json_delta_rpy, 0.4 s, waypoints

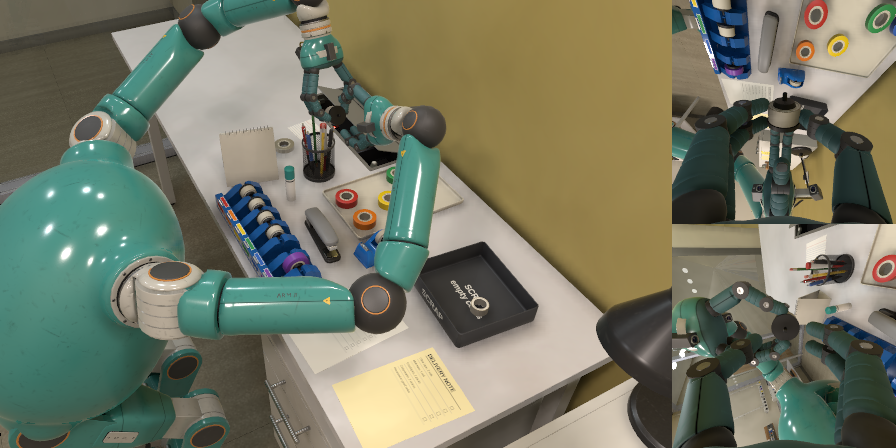R 541 -20 312, -11 91 -39, 2 -39 -92, 48, tips 0 -33 145, 12 32 146, -12 32 146. L 535 27 300, 2 -41 -91, 99 12 -3, 31, tips 0 24 145, 12 -23 147, -12 -25 147. Base. Camera 35 -934 985, 34 65 -68, 88 -47 0

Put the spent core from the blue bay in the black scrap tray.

{"right": {"position": {"x": -3.7, "y": 28.3, "z": -13.3}, "rotation": {"roll": -0.2, "pitch": -0.2, "yaw": 0.0}, "grip": 0.34, "thumb": {"thumb_x": 0.0, "thumb_y": 4.0, "thumb_z": 0.0}, "index": {"index_x": 0.0, "index_y": -4.0, "index_z": 0.0}, "middle": {"middle_x": 0.0, "middle_y": -4.0, "middle_z": 0.0}}, "left": {"position": {"x": 0.1, "y": 0.8, "z": -0.3}, "rotation": {"roll": 0.2, "pitch": -0.2, "yaw": -0.2}, "grip": 0.13, "thumb": {"thumb_x": 0.0, "thumb_y": -16.6, "thumb_z": -6.0}, "index": {"index_x": 0.0, "index_y": 13.9, "index_z": -4.0}, "middle": {"middle_x": 0.0, "middle_y": 15.8, "middle_z": -4.8}}}
